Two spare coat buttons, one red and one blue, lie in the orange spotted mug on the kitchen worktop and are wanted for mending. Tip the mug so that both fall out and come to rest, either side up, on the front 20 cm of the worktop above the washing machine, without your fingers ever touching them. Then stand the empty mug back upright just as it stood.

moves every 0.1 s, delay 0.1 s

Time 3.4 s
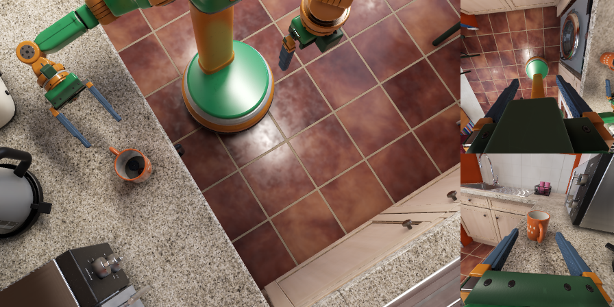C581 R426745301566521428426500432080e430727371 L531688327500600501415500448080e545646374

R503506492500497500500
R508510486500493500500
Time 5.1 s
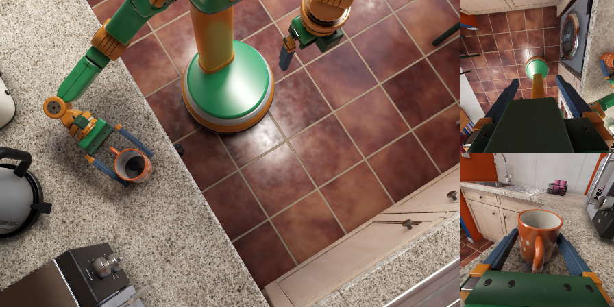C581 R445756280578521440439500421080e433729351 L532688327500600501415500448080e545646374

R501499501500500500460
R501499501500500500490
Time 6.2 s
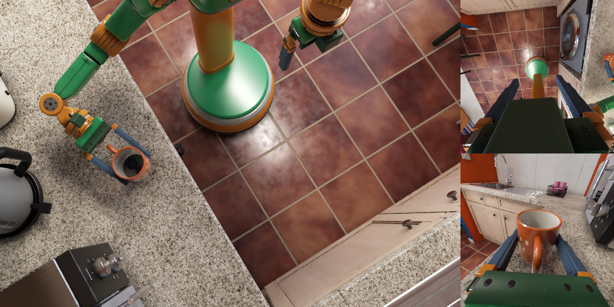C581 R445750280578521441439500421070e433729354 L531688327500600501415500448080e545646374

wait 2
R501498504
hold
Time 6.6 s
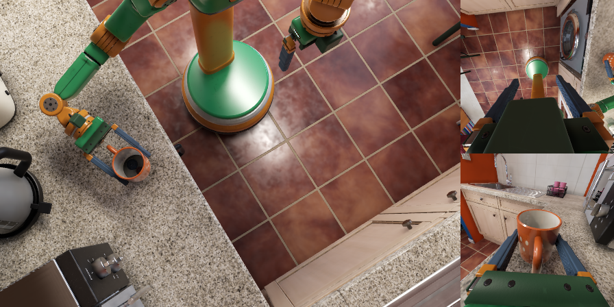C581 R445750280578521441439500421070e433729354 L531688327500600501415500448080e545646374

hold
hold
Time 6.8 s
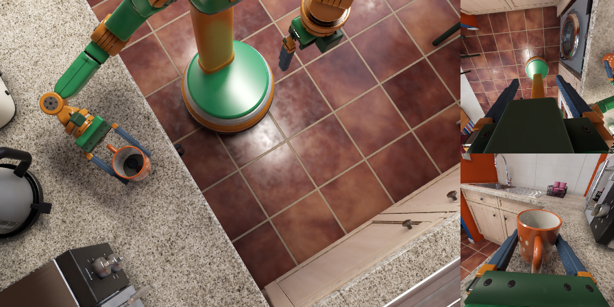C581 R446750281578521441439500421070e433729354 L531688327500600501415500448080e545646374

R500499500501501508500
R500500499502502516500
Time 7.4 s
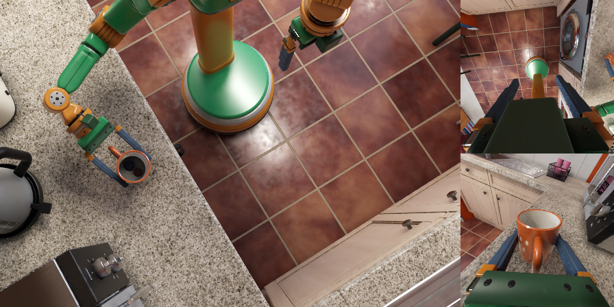C581 R445751278564546439438485423070e431729360 L531688327500600501415500448080e545646374

R502499484507508528500
R502499483507508528500
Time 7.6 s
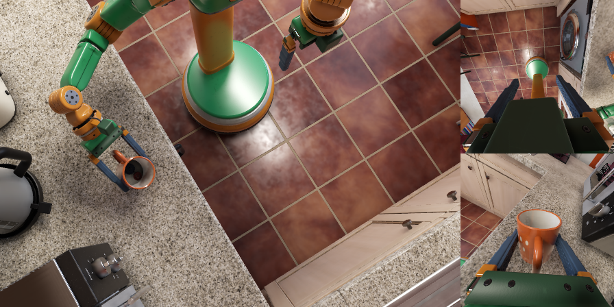C581 R446751275549561438437476426070e429727360 L532688327500600501415500448080e545646374

R502500483508509527500
R502501484509510526500
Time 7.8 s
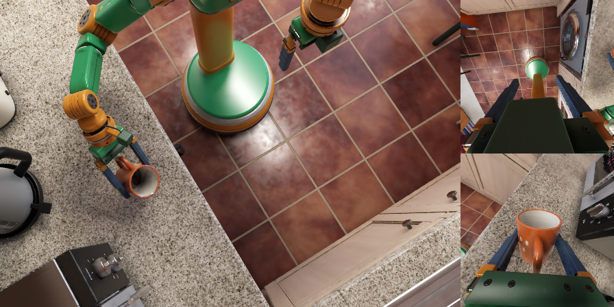C581 R447752271532573440439467428070e426723356 L532688327500600501415500448080e545646374

R501501485510509526500e502478451
R500500487511509526500e512479448
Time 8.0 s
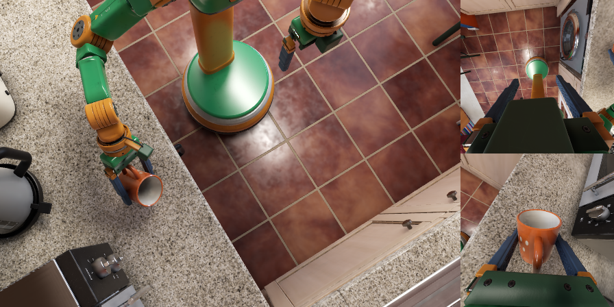C581 R447752268517580442440462429070e425719347 L531688327500600501415500448080e545646374

R497499490511509526500e521482450
R495498493511509524500e533495458
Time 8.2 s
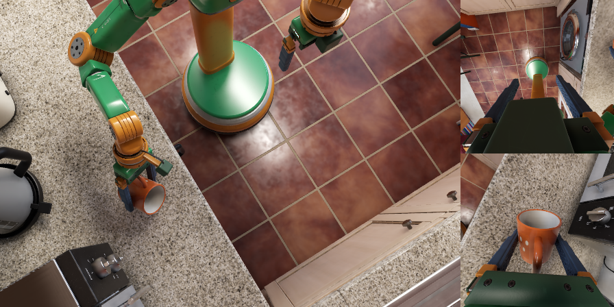C581 R448754264493587451445455430070e427715336 L531688327500600501415500448080e545645374

R495500497513507523500e541503465
R497501501514506523500e543502470
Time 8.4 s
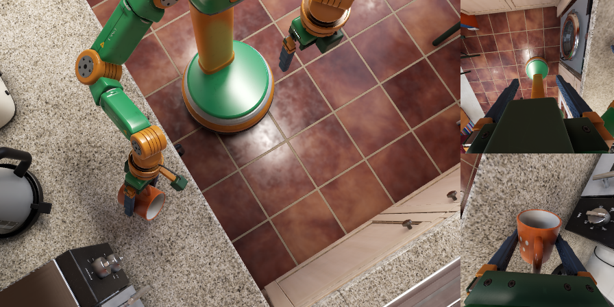C581 R447754262474587459448451430070e434713327 L532688327500600501415500448080e545645374

R496500504513504522500
R495499507512503519500
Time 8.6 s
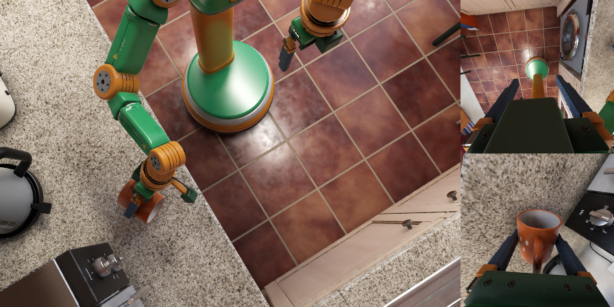C581 R446755261457585470453451427070e443714321 L531688327500600501415500448080e545645374

R492497510510502515500
R488494512509501513500
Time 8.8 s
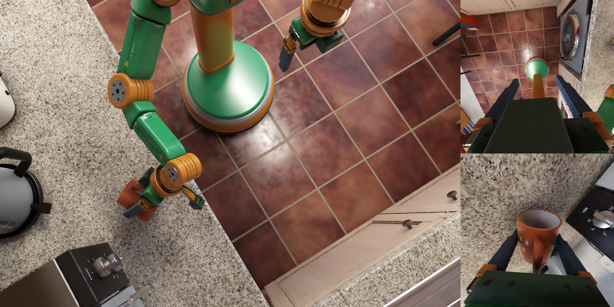C581 R445755262444580478459451423070e450713317 L532688327500600501415500448080e545645374

R486493512508501512500
R487494511508500511500e504493495
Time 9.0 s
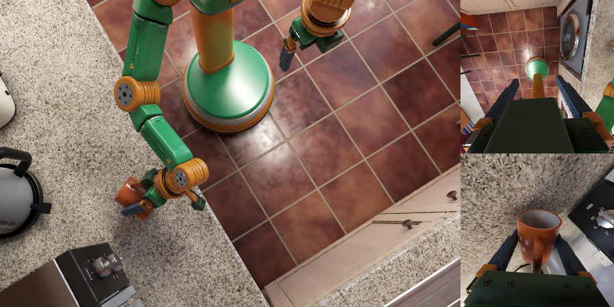C581 R442754264436576484463452420070e452713316 L532688327500600501415500448080e545645374

R489495510507500510500e500487493
R489495511507500510500e499485492
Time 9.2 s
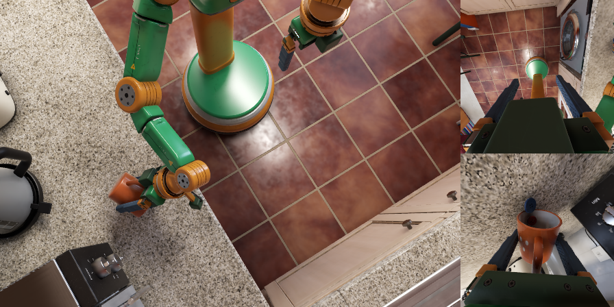C581 R439753266430570488467454418070e452712315 L531688327500600501415500448080e545645374

R488494511507501510500e501487494
R488494511507501510500e503489494
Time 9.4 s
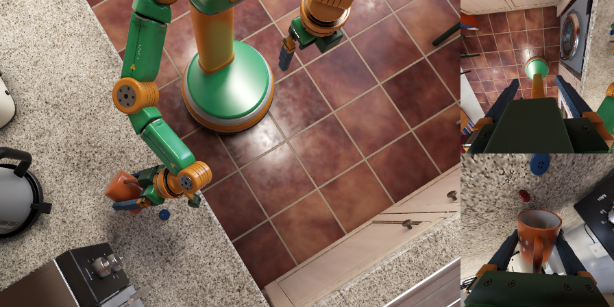C581 R437752268425565492471456415070e452709314 L531688327500600501415500448080e545645374

R489495511507500510500e505492494
R488495511507500510500e505494495
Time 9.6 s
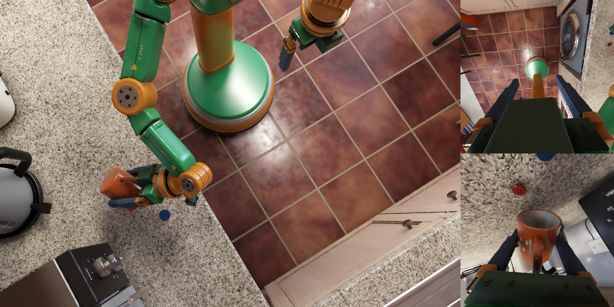C581 R434751270420560496473458413070e452706313 L532688327500600501415500448080e545645374

R489495510507500509500e506496496
R492496508506500508500e507499498
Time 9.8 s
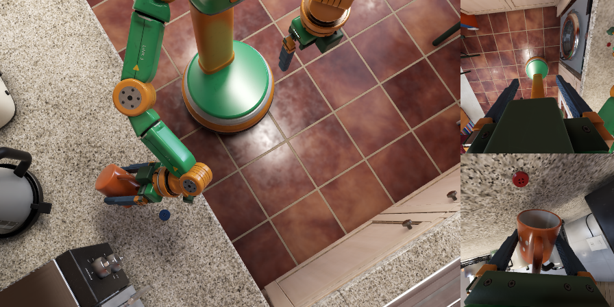C581 R431751271415553498477461411070e452705312 L531688327500600501415500448080e545645374

R496497506503500505500e506500498
hold
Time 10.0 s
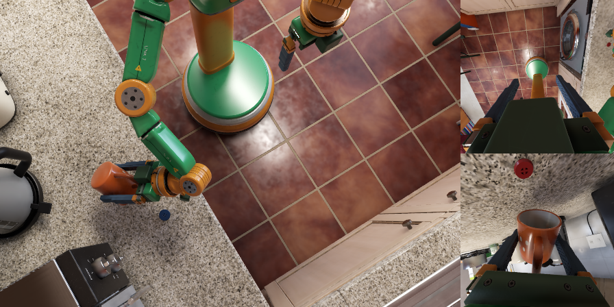C581 R429750273412548501479464409070e453705312 L531688327500600501415500448080e545645374

R500498502500500500500
hold
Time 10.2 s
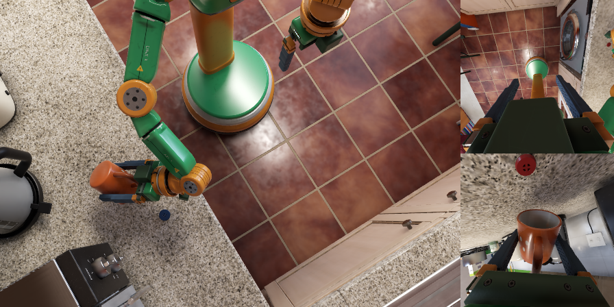C581 R429750273412547501480464409070e454705312 L532688327500600501415500448080e545645374

hold
R502497502498499495500
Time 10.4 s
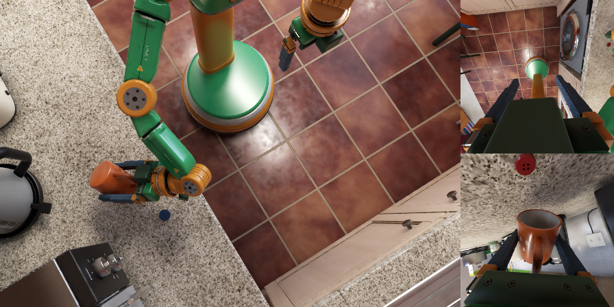C581 R429750273412547501480464409070e454704312 L532688327500600501415500448080e545645374

R503495502495499487500
R504493503492498479500
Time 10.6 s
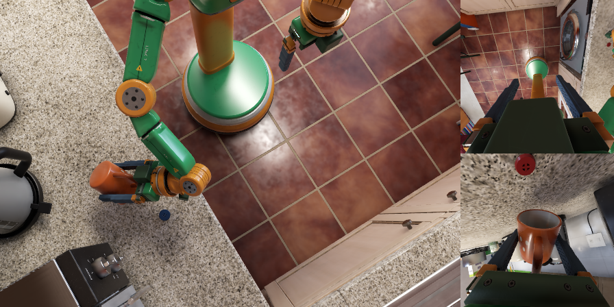C581 R429750273413549500479464409070e452704312 L532688327500600501415500448080e545645374

R505492505490498474500
R506493506488498472500
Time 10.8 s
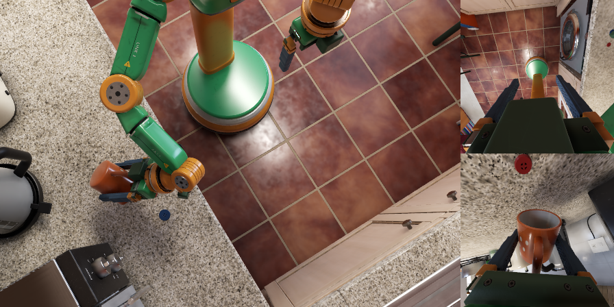C581 R430749273419558498476463410070e444701314 L532688327500600501415500448080e545645374

R507494506488497471500
R509495506489497471500
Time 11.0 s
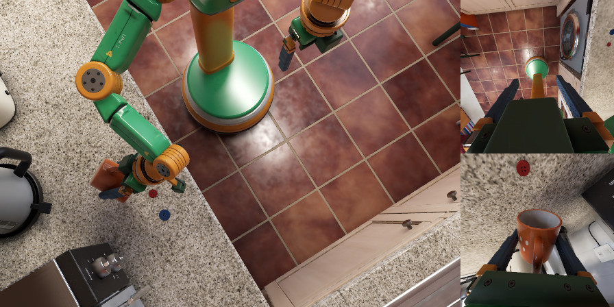C581 R431747273432573491470461413070e435696318 L531688327500600501415500448080e545645374

R511496506489497471500
R511497507489497471500e470472539
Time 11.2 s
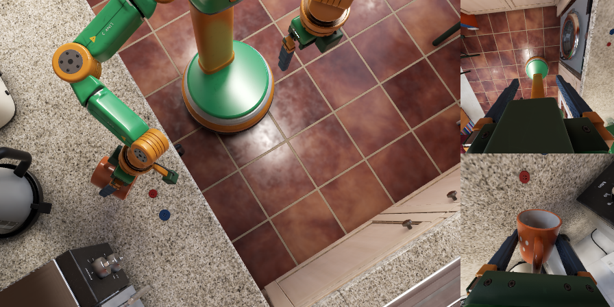C581 R432746274449584482464461415070e427691325 L531688327500600501415500448080e545645374

R511498507489497471500e477476541
R511499508488497470500e482480543
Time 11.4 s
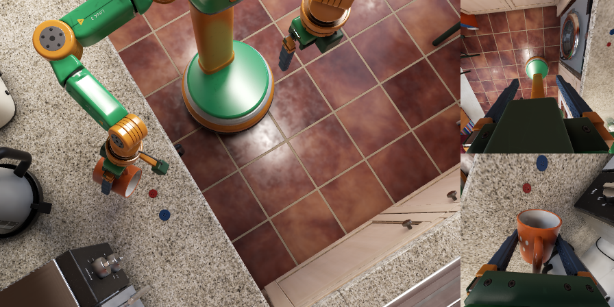C581 R435746276474592473457463418070e420684333 L532688327500600501415500448080e545645374

R511499508488497470500e487486541
R510500507489497470500
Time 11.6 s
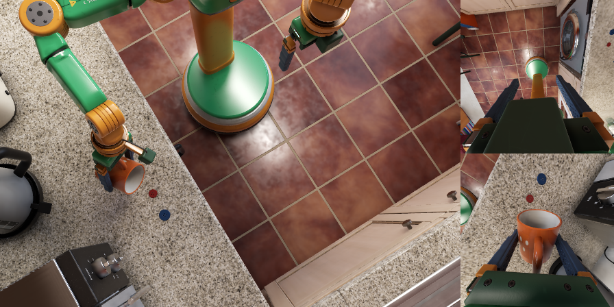C581 R437746277490594467452466419070e416680342 L532688327500600501415500448080e545646374

R509501506489497471500
R507502505488498472500
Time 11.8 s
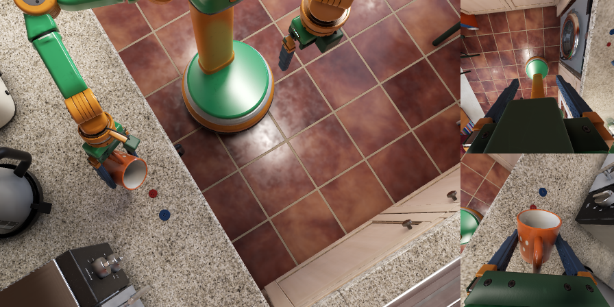C581 R440746279517589458446473420070e414678351 L531688327500600501415500448080e545646374

R506503504488499472500
R507505504489498471500
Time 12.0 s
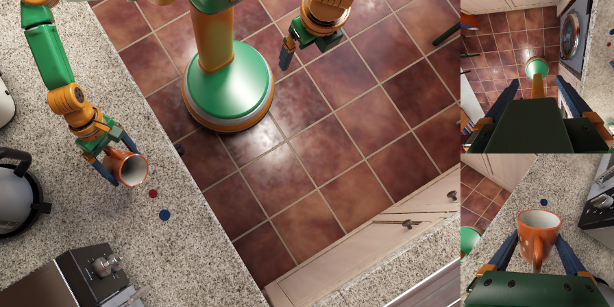C581 R442747280536580451442478422070e413681357 L531688327500600501415500448080e545646374

R508505504489497471500e506557513
R508505503488496471500e513559504
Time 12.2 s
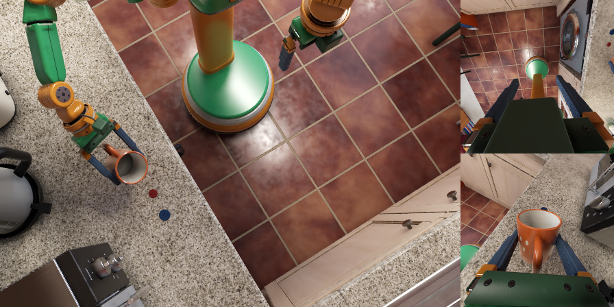C581 R443748280552566446438485423070e412691361 L531688327500600501415500448080e545646374

R509505503488496472500e520558494
R507507502490497477500e522548486
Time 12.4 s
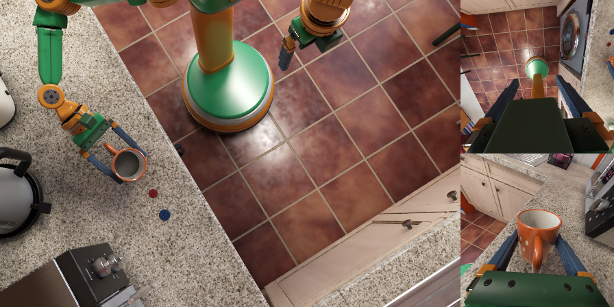C581 R444749280566548442438492422070e415704363 L531688327500600501415500448080e545645374

R506509501493498482500e521534480
R504509502497499490500e514520482
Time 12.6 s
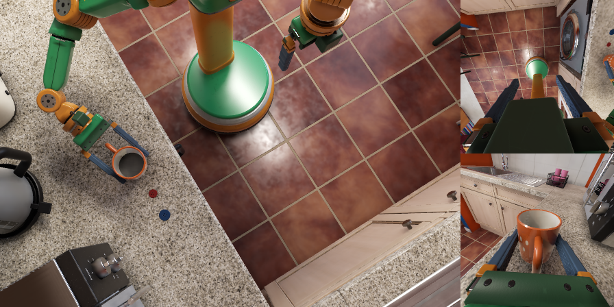C581 R445750281573533441438496421070e420715361 L531688327500600501415500448080e545646374

R502509502499499497500e509510488
R501507502e506506492
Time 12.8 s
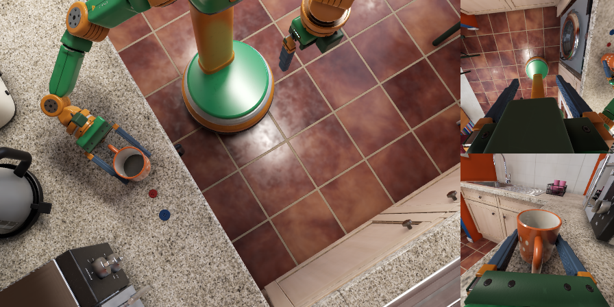C581 R446753280578521440439500421070e423720357 L532688327500600501415500448080e545646374

R500504502
R500501502
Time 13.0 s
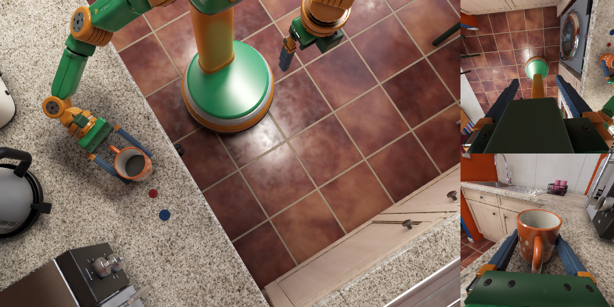C581 R446755281578520441440500420070e425722355 L532688327500600501415500448080e545646374

hold
hold
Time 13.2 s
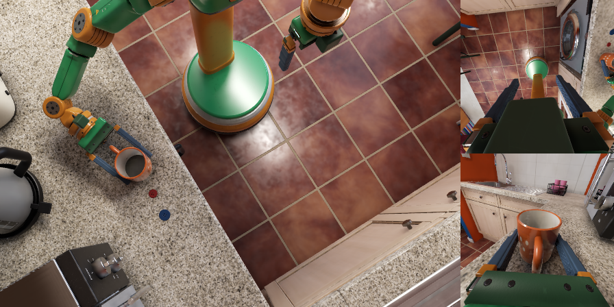C581 R446755281578520441439500420070e425722355 L531688327500600501415500448080e545646374

R501500502500500500510
hold
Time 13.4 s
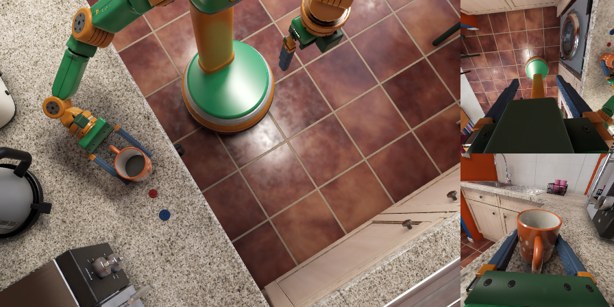C581 R446755281578521441439500420070e425722355 L532688327500600501415500448080e545646374

hold
hold
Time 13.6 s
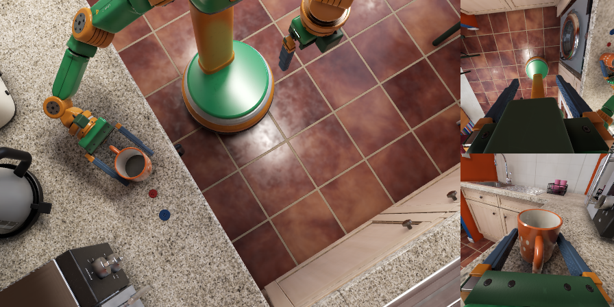C581 R446756281578520441439500420080e425722355 L531688327500600501415500448080e545646374

R498499503
R493497506
R488495511
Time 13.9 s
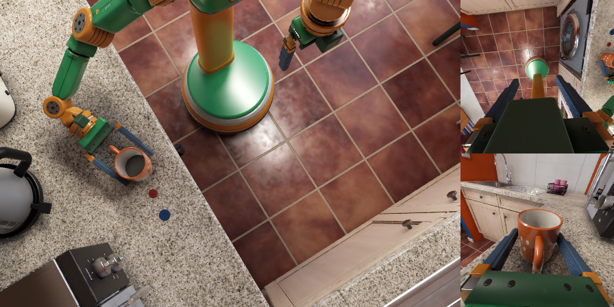C581 R445756281578521441439500420080e425722355 L532688327500600501415500448080e545646374

R482493517e498497503
R476490521
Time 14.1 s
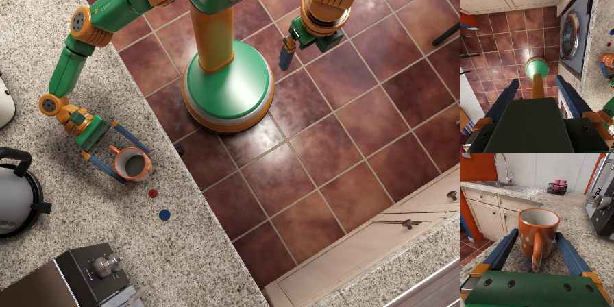C581 R443755283578521441439500420080e424721355 L532688327500600501415500448080e545646374

R471486525
R470479526
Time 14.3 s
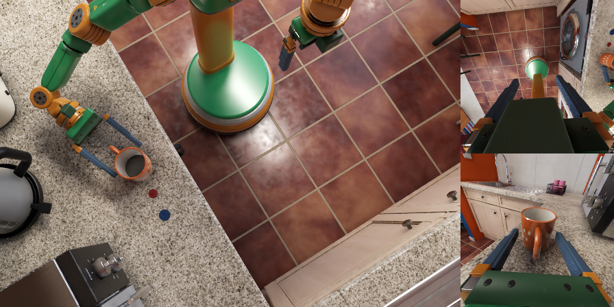C581 R437753287578521441439500421080e423720356 L531688327500600501415500448080e545646374

R473471523
R479467519
